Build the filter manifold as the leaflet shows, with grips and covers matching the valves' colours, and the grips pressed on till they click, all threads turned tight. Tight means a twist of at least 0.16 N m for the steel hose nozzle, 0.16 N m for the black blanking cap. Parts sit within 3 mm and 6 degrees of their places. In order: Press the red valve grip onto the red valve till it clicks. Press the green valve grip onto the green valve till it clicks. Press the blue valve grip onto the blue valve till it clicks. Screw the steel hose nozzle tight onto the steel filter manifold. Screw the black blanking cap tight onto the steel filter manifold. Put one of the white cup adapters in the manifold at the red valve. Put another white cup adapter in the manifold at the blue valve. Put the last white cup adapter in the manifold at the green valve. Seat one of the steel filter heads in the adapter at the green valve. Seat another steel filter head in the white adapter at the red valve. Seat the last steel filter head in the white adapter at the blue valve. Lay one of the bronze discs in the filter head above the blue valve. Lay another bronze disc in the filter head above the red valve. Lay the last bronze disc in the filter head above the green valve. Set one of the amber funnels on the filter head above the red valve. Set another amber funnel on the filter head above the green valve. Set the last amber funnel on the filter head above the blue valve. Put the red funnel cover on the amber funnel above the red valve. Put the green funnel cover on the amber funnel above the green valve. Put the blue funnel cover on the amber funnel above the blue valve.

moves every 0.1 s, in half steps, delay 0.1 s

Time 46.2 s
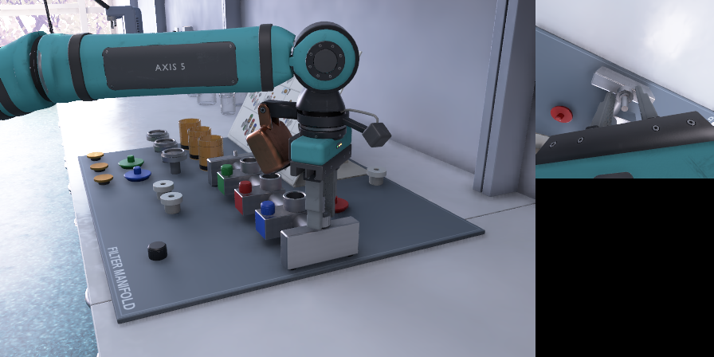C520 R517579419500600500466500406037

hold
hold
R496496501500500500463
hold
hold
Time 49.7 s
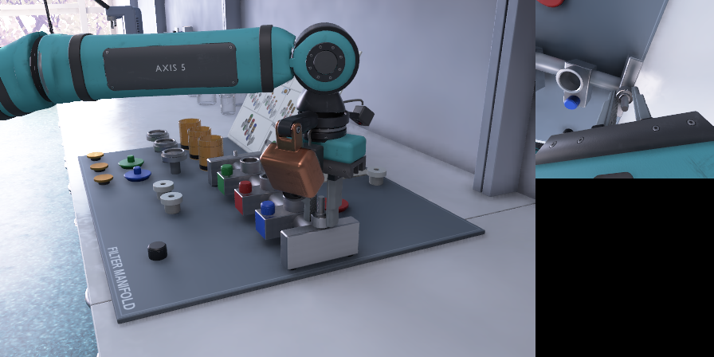C520 R517579419500600500568500427025

R497494500500606500500
hold
hold
R498494500500508500500
hold
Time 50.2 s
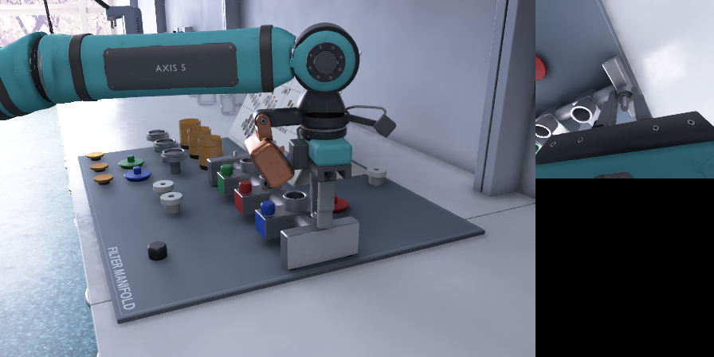C520 R517579419500600500518500402025

hold
hold
R498494500500500500512
hold
hold
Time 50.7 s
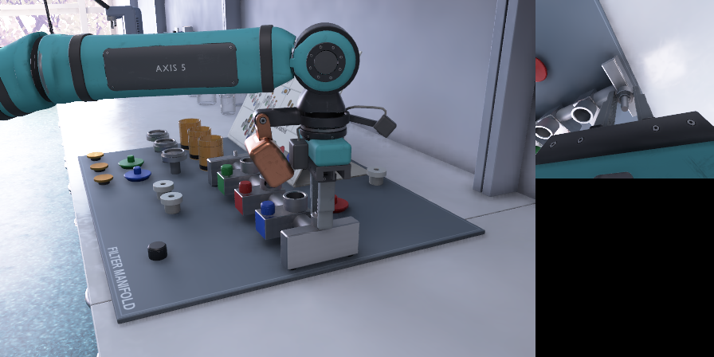C520 R517578419500600500517500401037

hold
R498498502500492500500
R496496501500454500500
R496496501500408500500
R498496502498372500500
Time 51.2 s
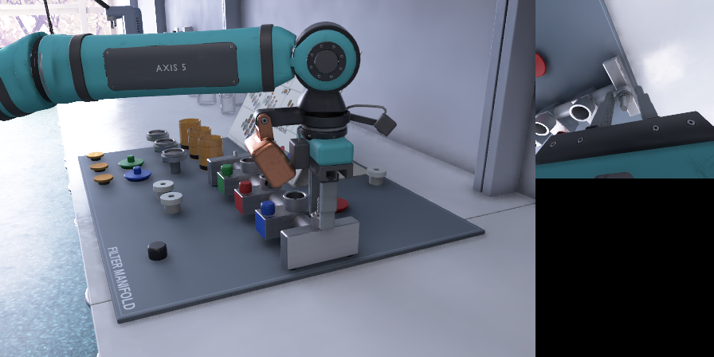C520 R517579419500600500535500406037

R497496501498356499500
R499496502498352499500
R496496502500350500500
R497496502500348500500
R496498502500348500500
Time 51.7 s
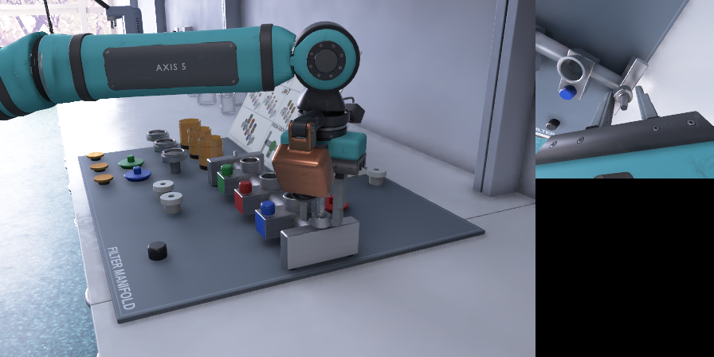C520 R517578419500600500598500479037

R498498500500348500500
R498498500500348500500
R498496502500348500500
R497496501501348498500
R496496502501348498500
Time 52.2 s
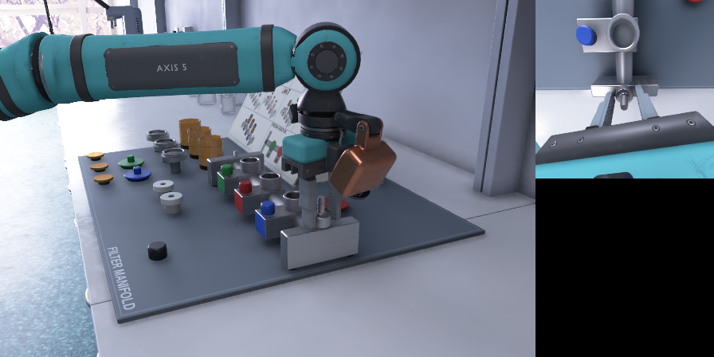C520 R517579419500600500568501574037

R497496500500348500500
R497496499500348500500
R498496501500348500500
R498496500500350500500
R496496502500350500500
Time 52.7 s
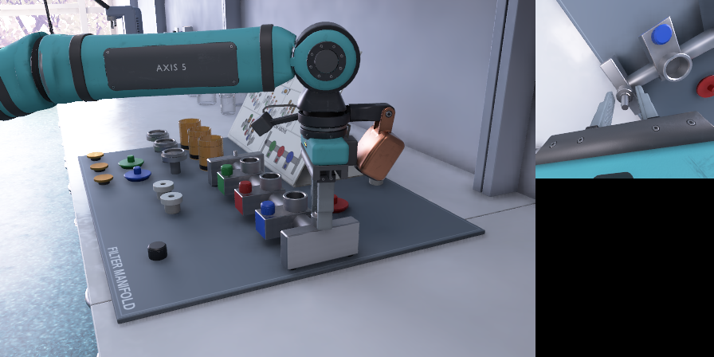C520 R517579419500600500471500596037

R498496501500348500500
R497496501500348500500
R497496500500348500500
R498498501500348500500
R496496502500348500500
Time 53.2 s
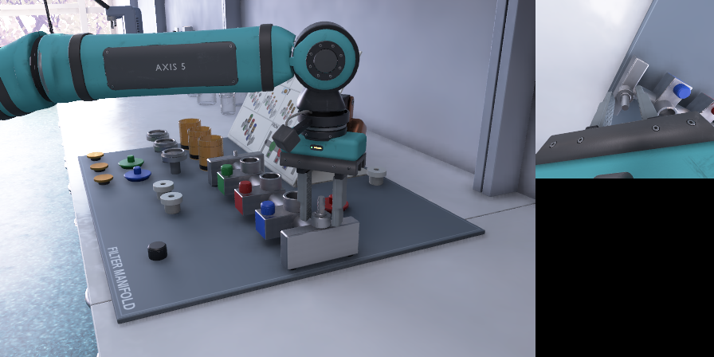C520 R517579419500600500403500524037

R496496501500348500500
R496496502500348500500
R498496502500348500500
R497498501499348502500
R497498501499356502500
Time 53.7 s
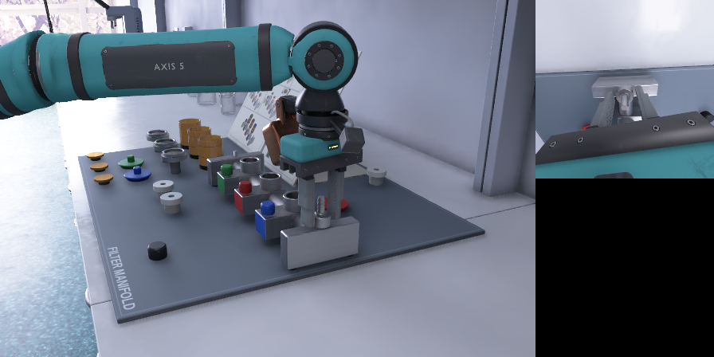C520 R517579419500600500437500422037

R497498500499396501500
R498498501500440500500
hold
hold
hold
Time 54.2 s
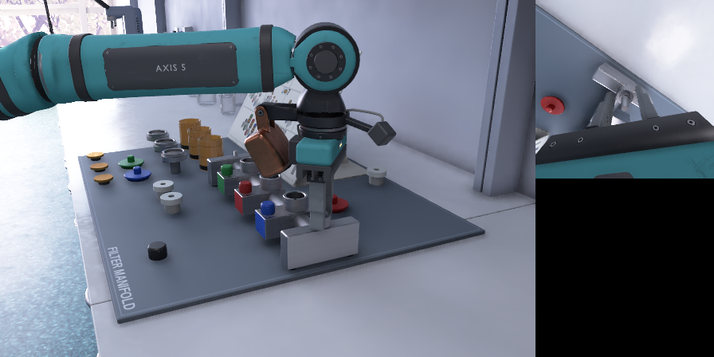C520 R517579419500600500469500405037

R496496501500500500463
hold
hold
hold
R498496501499508498500
R498496501499546498500
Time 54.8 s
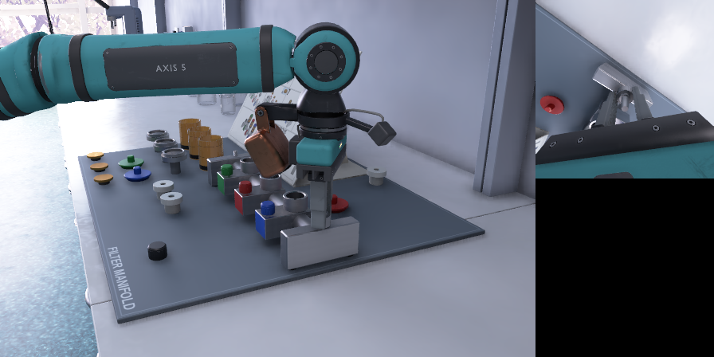C520 R517579419500600500469500405027

R498496501500590500500
R498496501500626500500
R498496501500644500500
R498496501500650500500
R497496500500652500500
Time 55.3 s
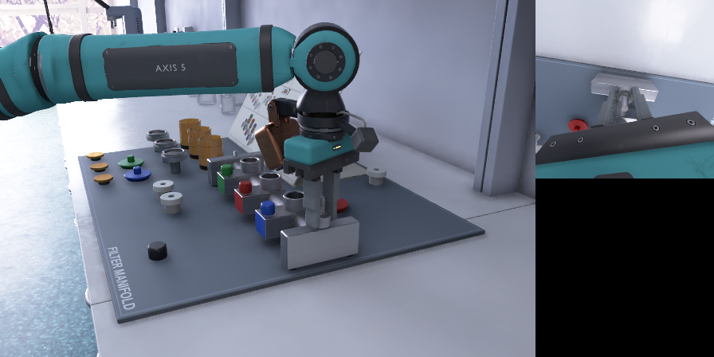C520 R517579419500600500417500445027

R497496501500652500500
R498496501500652500500
R498496502500652500500
R498496502500652500500
R498496501500652500500
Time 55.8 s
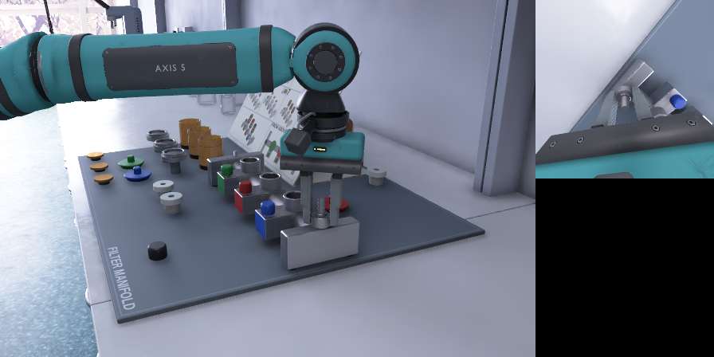C520 R517579419500600500410500544027

R498496501499652498500
R499496501499652499500
R499496502500652500500
R499496502500652500500
R500496500500650498500
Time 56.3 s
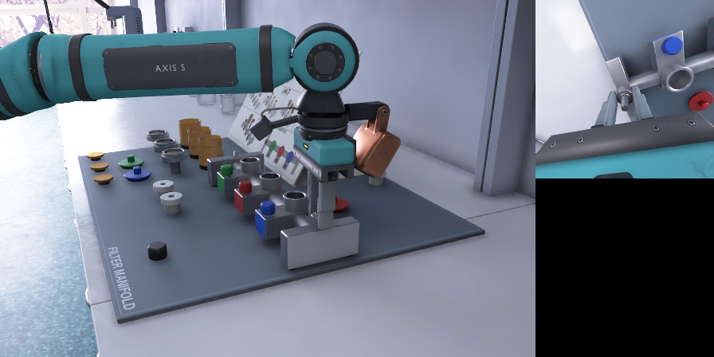C520 R517579419500600500492500600027

R500496500500650498500
R500496500500652498500
R500496500499652498500
R500496500499652498500
R500496500499652499500
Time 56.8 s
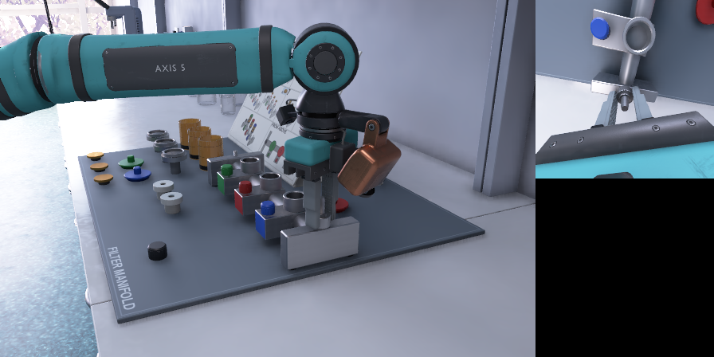C520 R517579419500600500581500558027

R498496499500652500500
R498496499500652500500
R498496500500652500500
R498496500500652500500
R498496501500652500500
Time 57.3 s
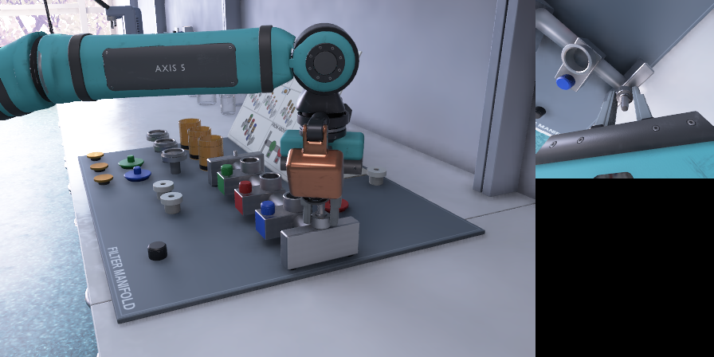C520 R517579419500600500592500460027

R497494499500652500500
R497494500500644500500
R497494500500606500500
hold
hold
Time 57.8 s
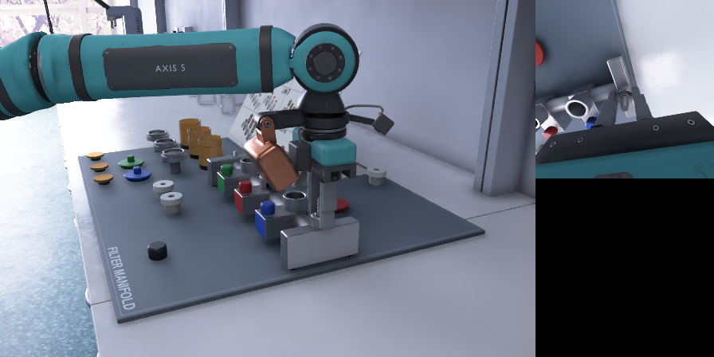C520 R517579419500600500521500402027

R498494500500508500500
hold
hold
hold
R498494500500500500510
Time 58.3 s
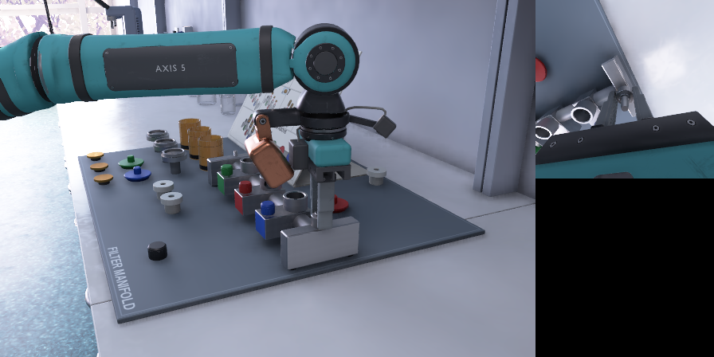C520 R517579419500600500517500401027

hold
R498496502500492500500
R498498502500454500500
R496498501500408500500
R496498501500372500500
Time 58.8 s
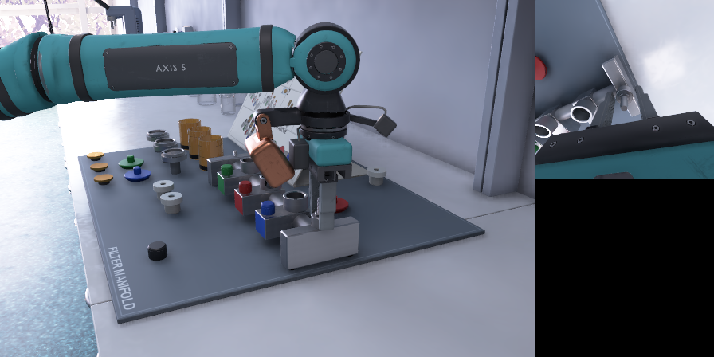C520 R517579419500600500528500404037

R497496501500356500500
R497496501498352499500
R499496501499350499500
R497496502499348498500
R496496502500348500500
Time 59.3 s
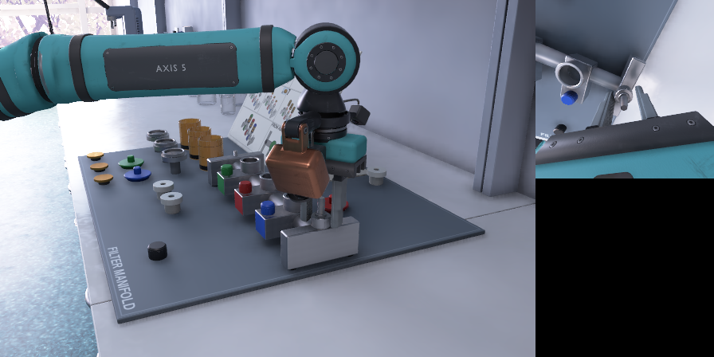C520 R517579419500600500598500479037

R496496501500348500500
R498498500500348500500
R498498502500348500500
R497496501500348500500
R497496500500348500500
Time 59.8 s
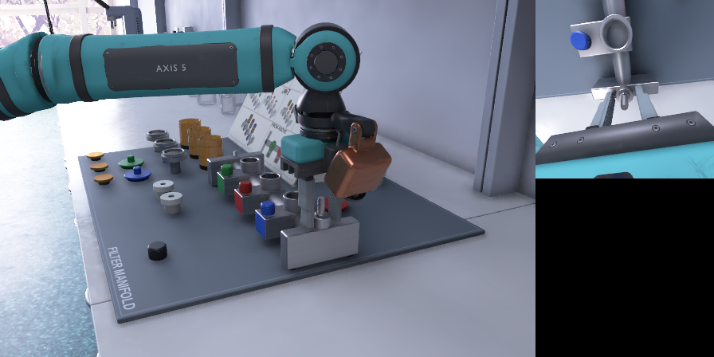C520 R517579419499600500575500566037

R497496500500348500500
R498496501499348498500
R498496501499348498500
R496496502500348500500
R496496502500350500500
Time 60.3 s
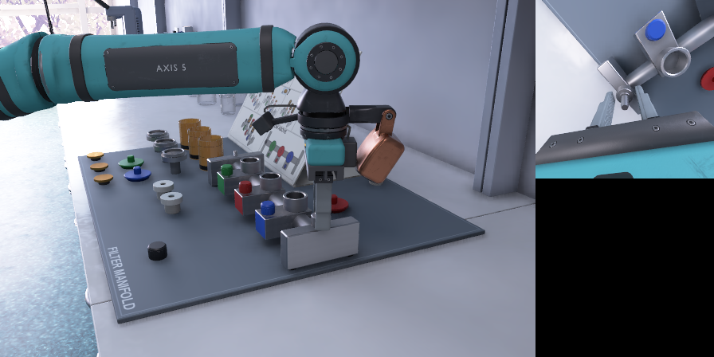C520 R517579419500600499481501598037

R498498501500350500500
R497496501500350500500
R497496500500348500500
R497496500501348502500
R498498501501348502500
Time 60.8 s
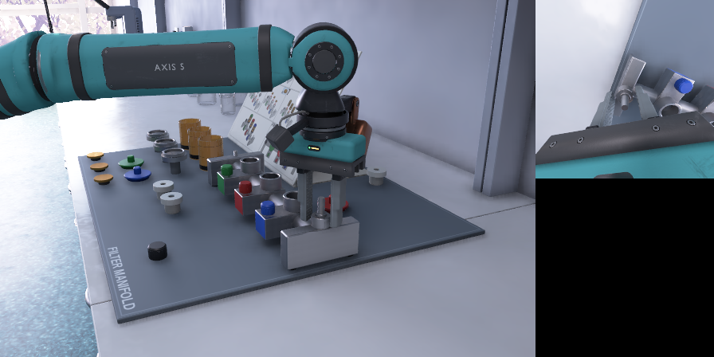C520 R517579419501600500406501535037

R498498500500348502500
R498498502498348500500
R498496502498348500500
R497496501500348500500
R497496501500356500500
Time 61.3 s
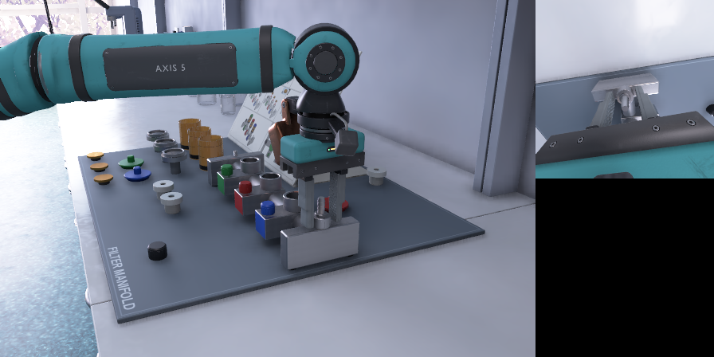C520 R517579419500600500423500437037

R497498500500394500500
hold
R496498502
hold
hold
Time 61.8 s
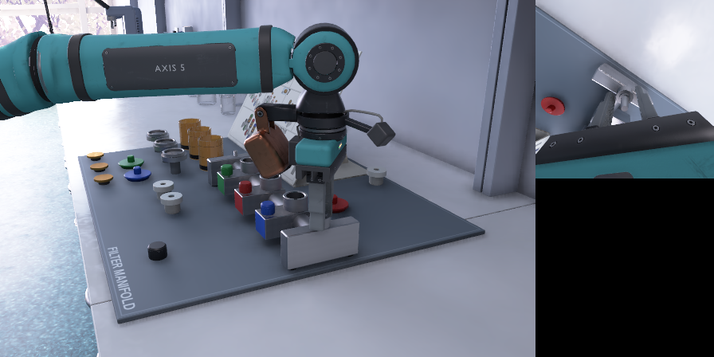C520 R517579419500600500469500405037

R498496501500500500463
hold
hold
hold
R496496501500506500500
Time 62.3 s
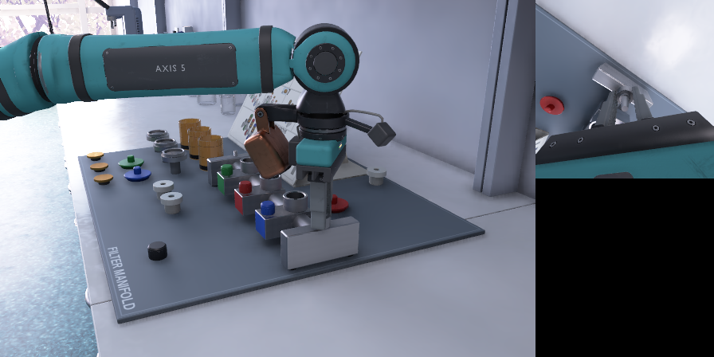C520 R517579419500600500469500405026

R496496501500542500500
R496496501500584500500
R496496501500618500500
R496496502500634500500
R498496501500638500500
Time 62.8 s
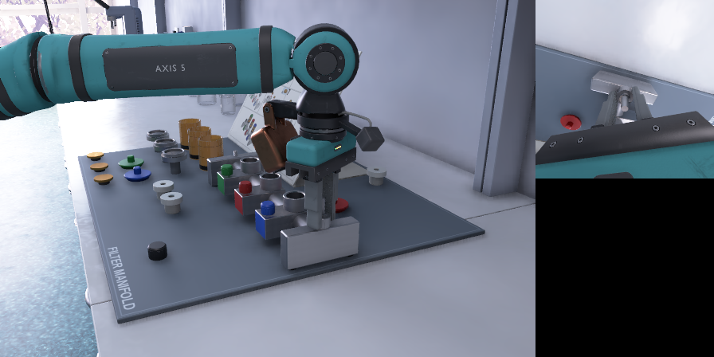C520 R517579419500600500419500441026

R497496500500640500500
R497496501500642500500
R497496501500642500500
R498496502500642500500
R498496502500640500500
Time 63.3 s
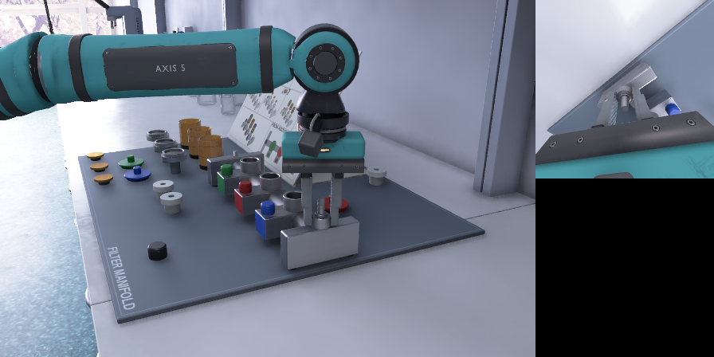C520 R517579419500600500403500523026

R499496502500640498500
R498496501499642498500
R498496501500642497500
R499496501501642499500
R499496502501640498500
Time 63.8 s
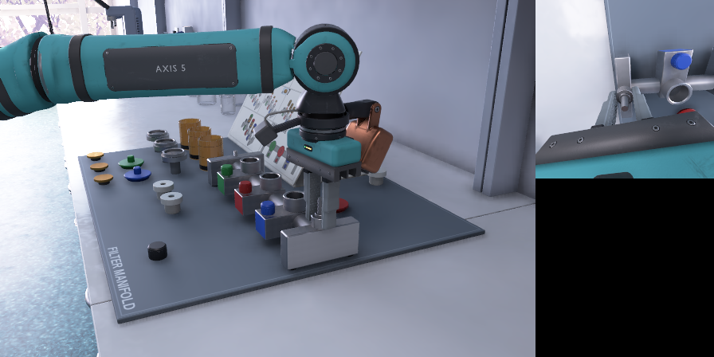C520 R517579419500600500464500593026

R499496502500640500500
R500496500500642498500
R500496500500638498500
R500496500500622498500
R500496500499602498500
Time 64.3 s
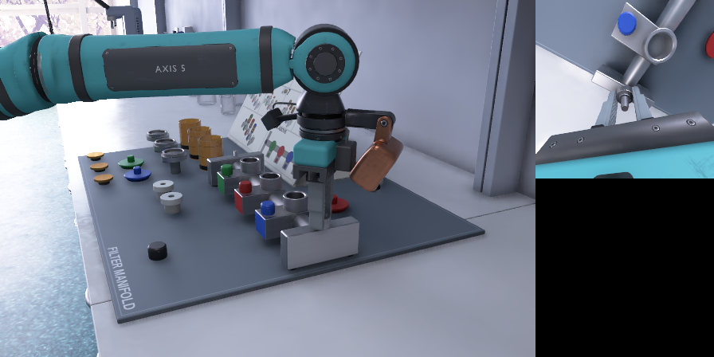C520 R517579419500600500554500584026

R500496500499588498500
R500496500499578498500
R500496500499556499500
hold
hold
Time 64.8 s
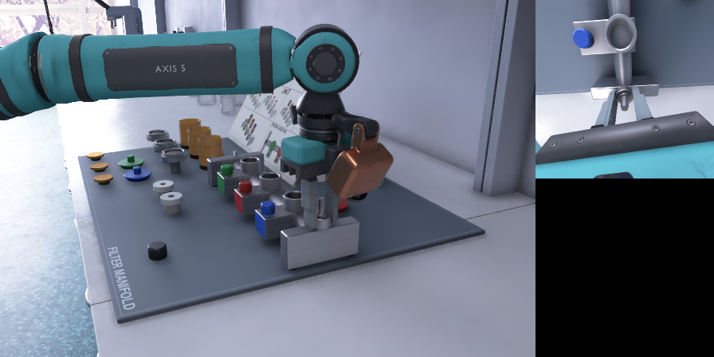C520 R517579419500600500586500550027

R497496501
hold
hold
R497496501500502500510
hold
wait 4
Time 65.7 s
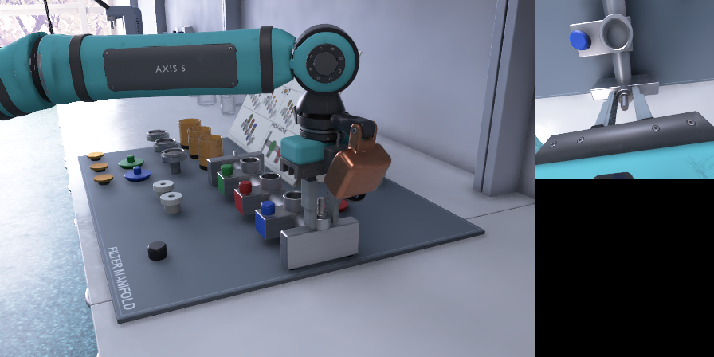C520 R517579419500600500587500549037

hold
hold
R497492501
R497470501
R497444501
R495424502
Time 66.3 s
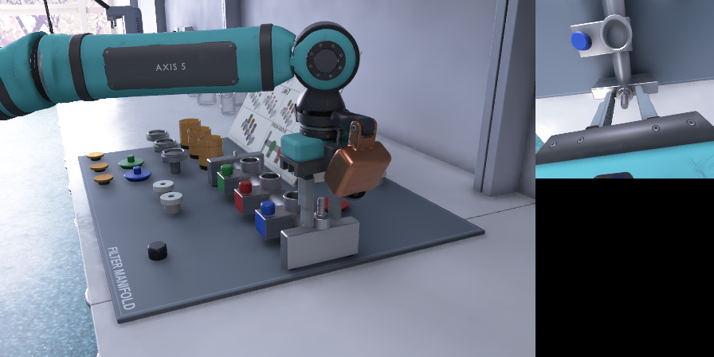C520 R517576419500600500587500549037

R485418503500498500500
R459430504500490500500
R430448506500482500505
R397470510500474500500
R376488511500470500500
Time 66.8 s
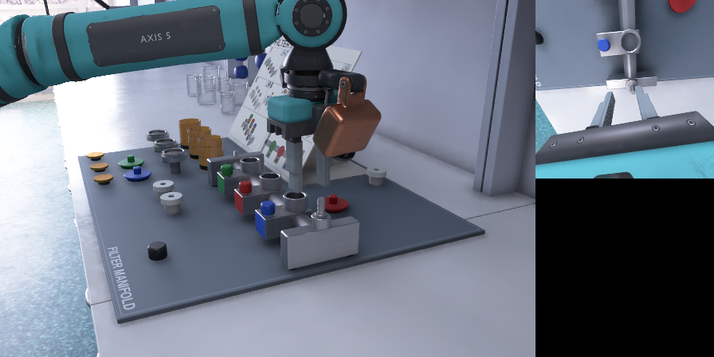C520 R506564420500600500582500557037

R368506511500468500500
R364518510500466500500
R364528510500466500500
R365536512500466500500
R367542511500468500500
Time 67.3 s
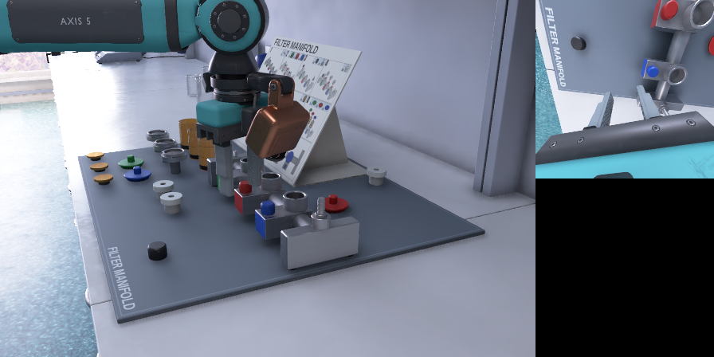C520 R483568422500600500569500573042

R370548511500468500500
R376558509500470500500
R383566511500470500500
R407570508500476500500
R432564507500484500500
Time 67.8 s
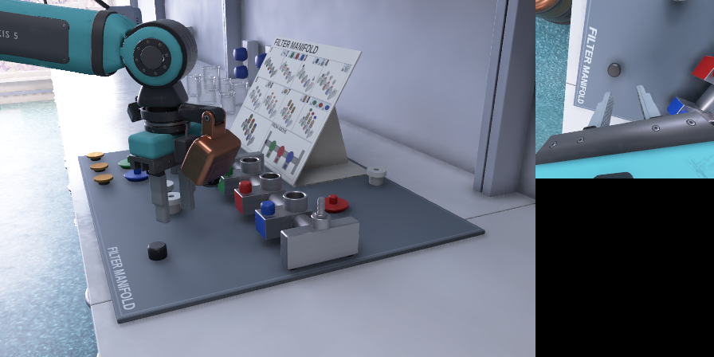C520 R460580423500600500552500585042

R462546502
R480524502500496500500
hold
hold
hold
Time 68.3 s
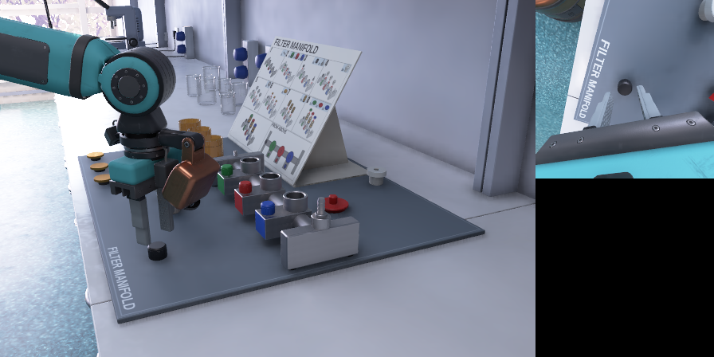C520 R455586424500600500549500587042

R498512501
R498528501
R498540501
R497540502
R497526502
hold
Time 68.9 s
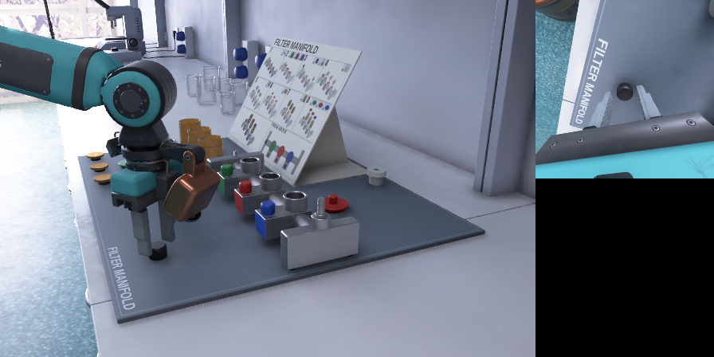C520 R455593424500600500549500587042

hold
hold
R498498501500500500460
R498498501500500500460
R498498501500500500460
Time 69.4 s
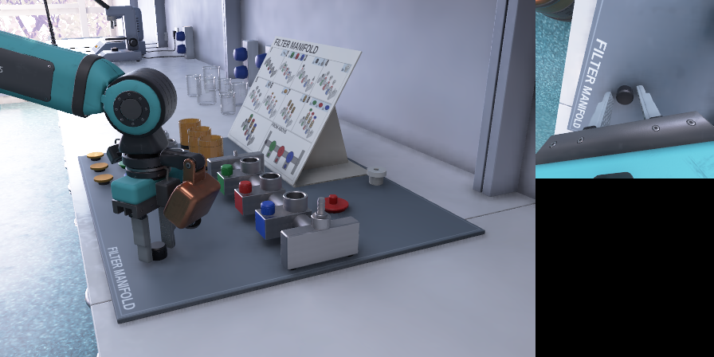C520 R455593424500600500549500587029

hold
R498494501
R498478501
R498464501
R497464502
hold
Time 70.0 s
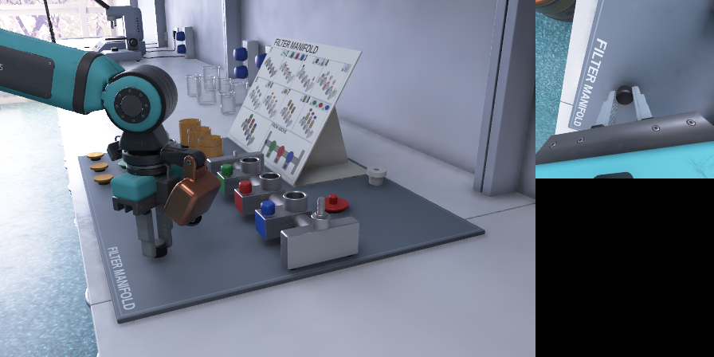C520 R455591424500600500549500587027

R498488501
hold
hold
hold
R503480521500496500500
